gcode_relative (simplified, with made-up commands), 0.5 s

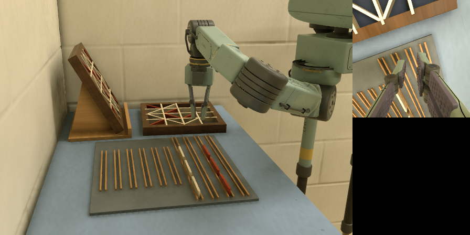R 503 -179 916, 0 -1 -100, -86 51 -1, 18. Base. Camera 956 851 1281, -33 -89 -32, -94 34 0

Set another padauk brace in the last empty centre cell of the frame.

G91 G1 X21.7 Y96.3 Z-20.7 A-0.4 B0.0 C15.2 S17.8
